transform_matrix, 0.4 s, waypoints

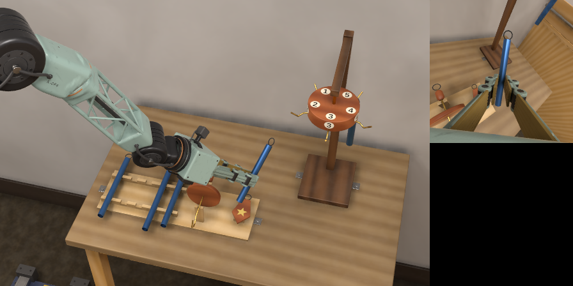R 724 -769 927, 42 -61 -67, -63 -73 27, 16. Camera -459 -1065 2414, 64 21 -74, 27 -96 -3
matrix: 0.651 -0.634 0.418 0.724 -0.313 -0.726 -0.612 -0.769 0.692 0.268 -0.671 0.927; gripper: 0.016

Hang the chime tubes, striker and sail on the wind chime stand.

matrix: 0.384 -0.885 0.265 0.741 -0.279 -0.384 -0.880 -0.905 0.880 0.264 -0.394 0.963; gripper: 0.000
